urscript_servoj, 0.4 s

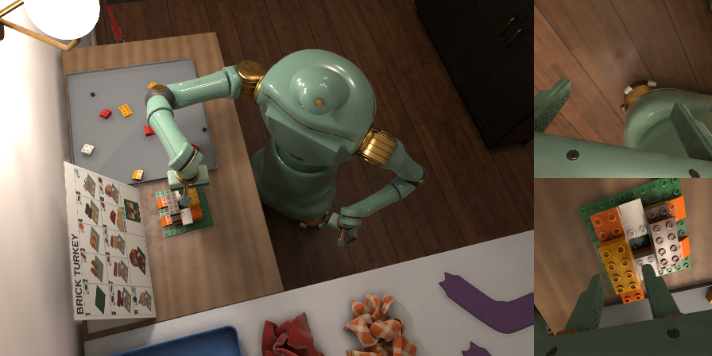R joints 123 38 -76 93 -135 141 -39, 580 -196 929, 0 0 -100, 67 -74 0, 41. L joints -13 38 -12 129 53 -101 62, 286 292 495, 1 0 -100, -1 -100 0, 110. Torso joints 106. Base. Camera 962 141 2122, -41 -12 -90, -48 87 11
servoj([2.1441, 0.6563, -1.3343, 1.6196, -2.3502, 2.4641, -0.6818]) # right
rq_move(159) # right
servoj([-0.2199, 0.6699, -0.2108, 2.2576, 0.9287, -1.7584, 1.0852]) # left
rq_move(0) # left
set_torso([0.106])
set_base([0.000, 0.000, 0.0000])

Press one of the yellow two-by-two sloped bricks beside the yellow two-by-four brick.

servoj([2.2255, 0.7350, -1.4159, 1.5394, -2.3189, 2.4575, -0.3434]) # right
rq_move(150) # right
servoj([-0.2195, 0.6690, -0.2119, 2.2549, 0.9274, -1.7564, 1.0837]) # left
